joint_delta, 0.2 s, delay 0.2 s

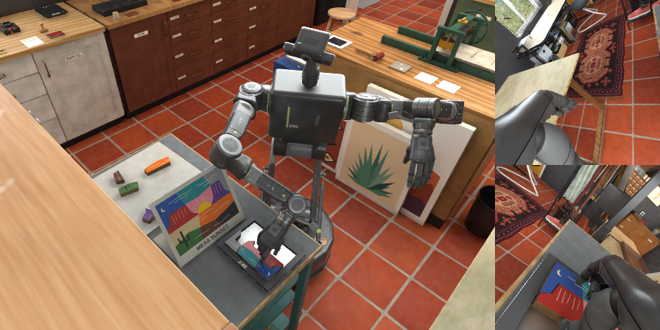R joints 94 11 -116 89 45 -89 126, 561 -77 769, 16 -11 -98, 79 -58 20, 37, tips 15 11 124, 15 82 125, 6 43 74, -10 40 66, -21 40 59. L joints 111 97 -69 135 91 -87 39, 331 365 1041, -1 0 -100, -100 0 1, 96, tips 15 12 123, 21 -106 124, 4 -106 125, -13 -107 122, -28 -104 102. Torso joints 224. Base. Camera 1310 -62 1913, -73 -10 -68, -15 99 1

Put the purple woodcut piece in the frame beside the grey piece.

R595617547612599512414503t500498500i500502500m500500500r500500500l499500500 L500499500500500500501500 B500500500
